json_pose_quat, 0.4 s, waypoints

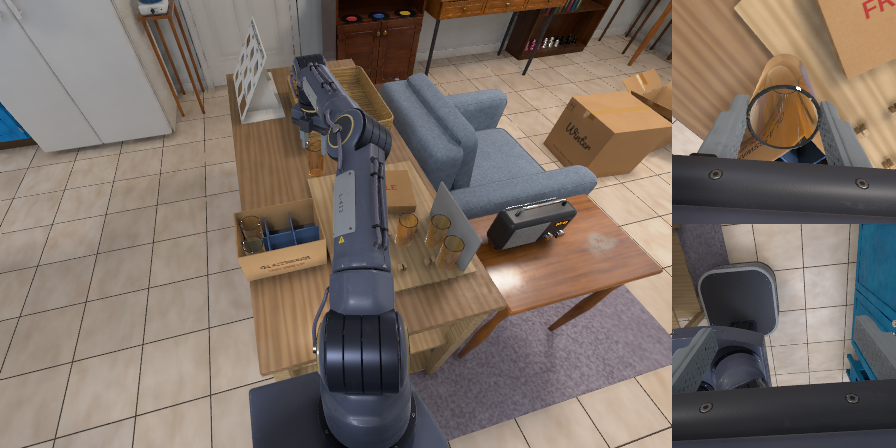R 370 -317 594, 0 0 -100, 0 -100 0, 110. L 118 827 231, 0 0 -100, 72 -70 0, 55. Base. Head 76 52. Camera -10 75 829, 15 60 -79, 97 -25 0
{"right": {"position": [0.370, -0.317, 0.594], "rotation": [0.000, 1.000, 0.000, -0.001], "gripper": 0.110}, "left": {"position": [0.118, 0.827, 0.231], "rotation": [0.002, -0.921, -0.389, -0.001], "gripper": 0.055}, "base": [0.000, 0.000, 0.000], "head": [1.322, 0.901]}

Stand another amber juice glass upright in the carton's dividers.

{"right": {"position": [0.370, -0.317, 0.595]}, "left": {"position": [0.004, 0.718, 0.242], "rotation": [0.000, -0.921, -0.389, 0.001], "gripper": 0.045}}
